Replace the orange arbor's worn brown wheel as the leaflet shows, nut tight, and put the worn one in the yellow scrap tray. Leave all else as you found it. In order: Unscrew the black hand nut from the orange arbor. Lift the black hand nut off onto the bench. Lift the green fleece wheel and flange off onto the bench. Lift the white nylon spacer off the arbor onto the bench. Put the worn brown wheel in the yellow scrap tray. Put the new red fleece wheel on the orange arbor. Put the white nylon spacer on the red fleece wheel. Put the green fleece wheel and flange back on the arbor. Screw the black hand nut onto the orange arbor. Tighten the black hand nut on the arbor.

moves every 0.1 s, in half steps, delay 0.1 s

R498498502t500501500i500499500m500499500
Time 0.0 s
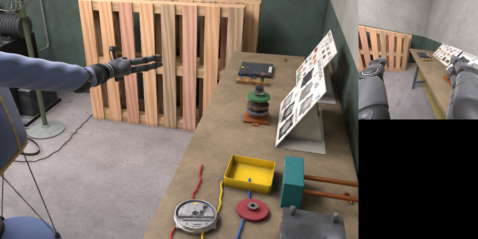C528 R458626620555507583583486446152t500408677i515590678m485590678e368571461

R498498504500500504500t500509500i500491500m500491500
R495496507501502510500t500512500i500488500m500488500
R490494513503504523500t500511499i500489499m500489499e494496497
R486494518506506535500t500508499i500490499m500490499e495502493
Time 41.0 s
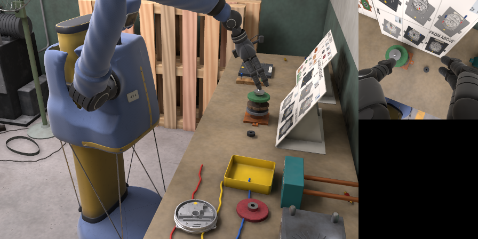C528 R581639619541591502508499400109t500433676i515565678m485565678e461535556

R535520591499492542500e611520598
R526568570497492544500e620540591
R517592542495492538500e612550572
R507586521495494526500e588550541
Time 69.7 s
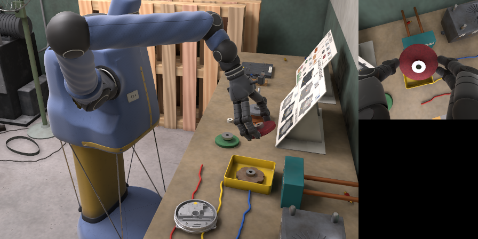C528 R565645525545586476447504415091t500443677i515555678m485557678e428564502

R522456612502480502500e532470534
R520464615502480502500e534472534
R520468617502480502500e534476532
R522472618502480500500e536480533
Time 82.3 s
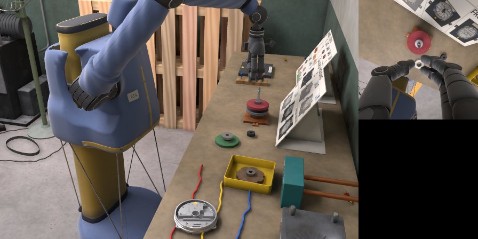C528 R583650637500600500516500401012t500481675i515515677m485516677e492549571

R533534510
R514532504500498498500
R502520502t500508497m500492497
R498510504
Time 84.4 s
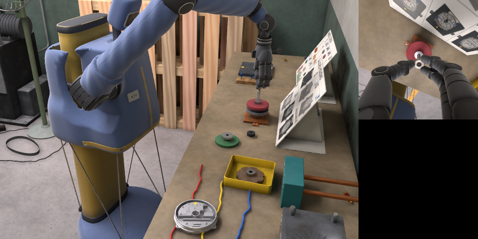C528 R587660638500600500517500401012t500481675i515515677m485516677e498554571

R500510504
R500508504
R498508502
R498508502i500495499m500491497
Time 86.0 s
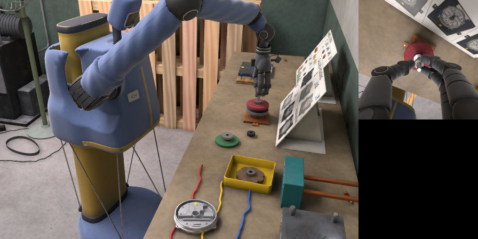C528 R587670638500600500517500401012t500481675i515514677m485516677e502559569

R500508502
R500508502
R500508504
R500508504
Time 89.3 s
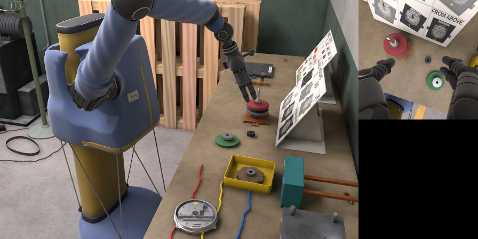C528 R565658608545589498501497400115t500430677i515568678m485569678e459551528

R439554424500514496500e452532434
R444564431500512504500e469536442
R451572440501512510500e486538450
R465570455502512514500e505538462
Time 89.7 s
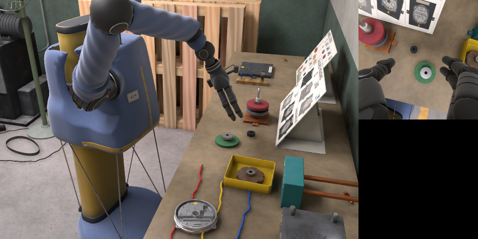C528 R552672591547588494491498400115t500430677i515568678m485569678e451558515

R481560475504508517500e521532478
R491546489504506517500e524522489
R496530498502504512500
R498514502501502506500
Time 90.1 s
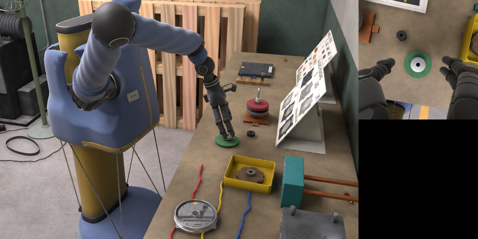C528 R548685585536593495485500401115t500430677i515568678m485569678e456563512

hold
hold
R500498502
hold
hold
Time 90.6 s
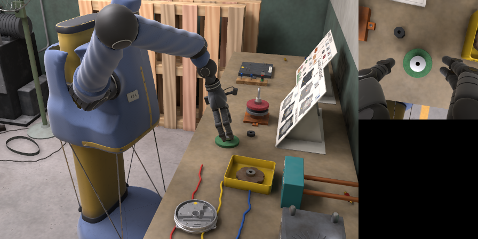C528 R547686585534594495485500401115t500430677i515568678m485569678e456564512

R501502504499500508500t500502500i500497500m500497500
R501508504502500516500t500505500i500498500m500498500
R504516502505500527500t500502500i500498500m500498500
R504522500505500537500t500503500i500498500m500498500
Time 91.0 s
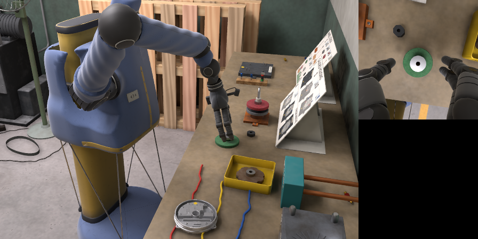C528 R548688586526597496485500401111t500433677i515566678m485567678e461565513

R506520503505500537500t500507501i500495501m500495501
R503520504504500533500t500501500i500499500m500499500
R502526502502500518500t500497500i500501500e538512515
R500530502
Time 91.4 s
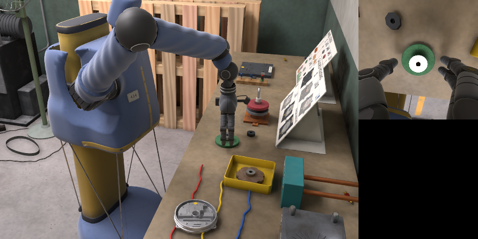C528 R548693586501600500485500401105t500437677i515564679m485564679e472568518

R498522502
R498514502
R500506504
R500502504
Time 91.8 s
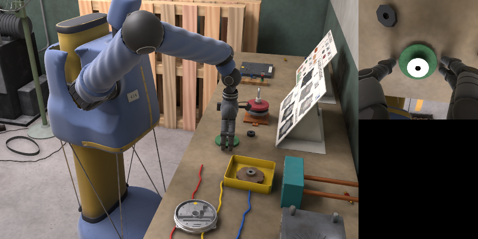C528 R548698585500600500485500401110t500433677i515565679m485565678e474570517

hold
hold
Rt500509500i500493500m500492500
Rt500513500i500489500m500489500
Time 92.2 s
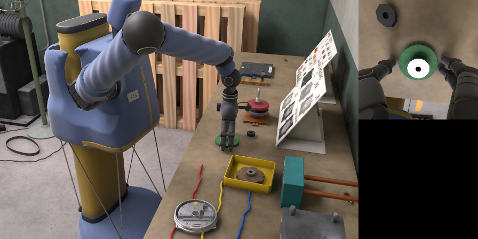C528 R548699586500600500485500401107t500435677i515565678m485564678e474570517

Ri500489500m500489500
Rt500495500i500501500m500501500
Rt500501500i500497500m500495500
Rt500511500i500491500m500490500
Rt500519499i500486500m500485500
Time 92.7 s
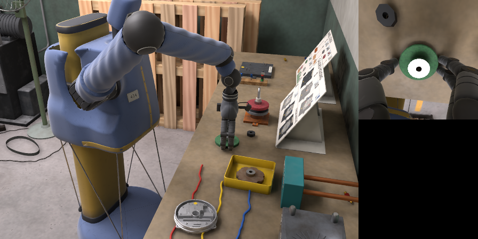C528 R548699585500600500485500401094t500441677i515557678m485557678e474570517

Rm500486500
R500494502t500520498i500483499m500481499
R500486504i500482499
R499468506500498500500t500521498
R501446506500496500500i500483499
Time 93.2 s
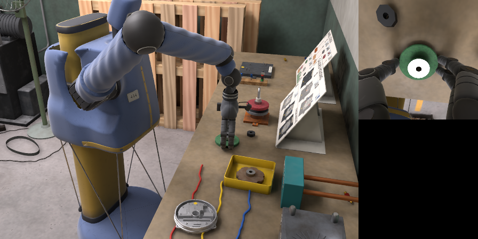C528 R548697586500600500485500401091t500442677i515556678m485556678e472568518

R510424515500494500500
R520410531500490502500e489456539
R534408549500488502500e503452557
R545412560500488500500e516458564
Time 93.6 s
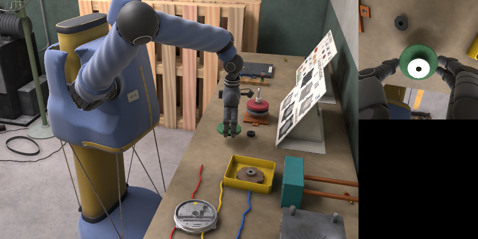C528 R551680590500600500491500400091t500442677i515556678m485556678e470559526

R550422569500488500500
R555430575500488500500
R559442580500488500500
R562450584500488500500
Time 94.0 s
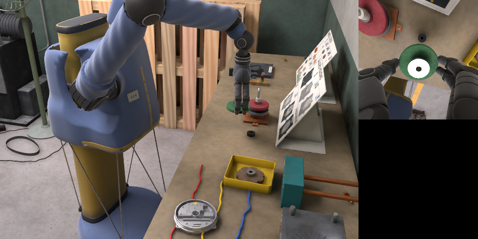C528 R563664605500600500500500400091t500442677i515556678m485556678e478552543

R564456588500488500500e547482592
R563462590500488498500
R562472586500488498500
R557484580500490498500
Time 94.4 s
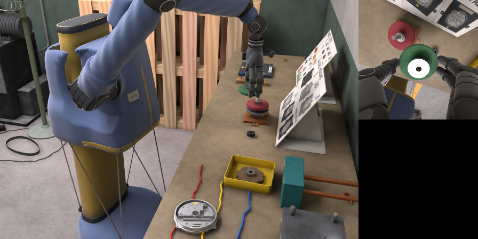C528 R578655625499600500510500401091t500442677i515556678m485556678e488549564

R546498564500492498500
R533510546500494498500
R517514526500496498500
R505514511
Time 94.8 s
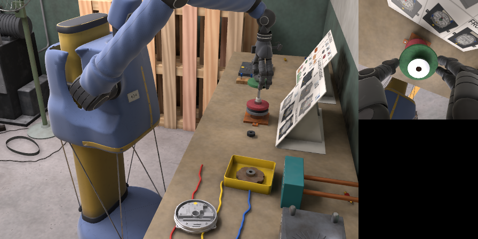C528 R587656637499600500516500401091t500442677i515556678m485556678e495551575

R500508504
R498502502
R498498502500498500500
hold
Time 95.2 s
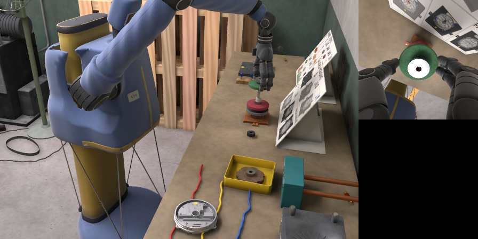C528 R588658638500600500516500401091t500442677i515556678m485556678e496551574

hold
R500500502
R500504502
R500508504
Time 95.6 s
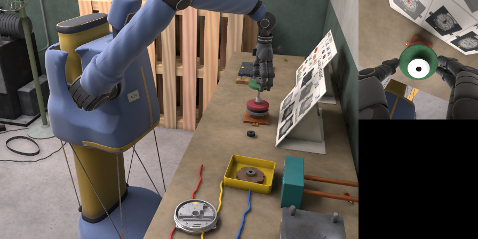C528 R588658638500600500517500401091t500442677i515556678m485556678e496552574

R498508504
R498508504
R500506502
R500506502
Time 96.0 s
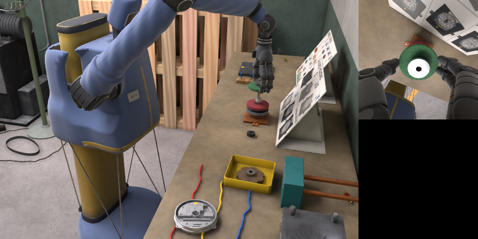C528 R588661638500600500517500401091t500442677i515556678m485556678e497553573

R498508502
R498508504
R500506504
R500506502
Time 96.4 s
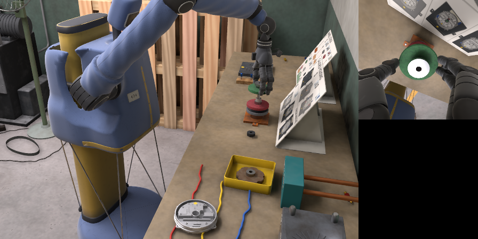C528 R588663638500600500517500401091t500442677i515556678m485556678e498554573

R500508502
R500508502
R498508502
R498506504
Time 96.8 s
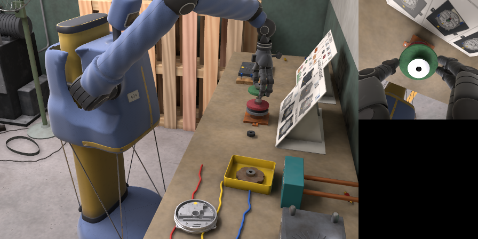C528 R588665638500600500517500401091t500442677i515556678m485556678e499555572

R500506504
R500508502
R498508502
R498508504
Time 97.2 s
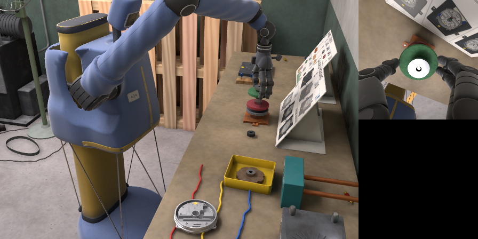C528 R588668638500600500517500401091t500442677i515556678m485556678e500556571

R498506504
R500506502
R500508502
R500508502
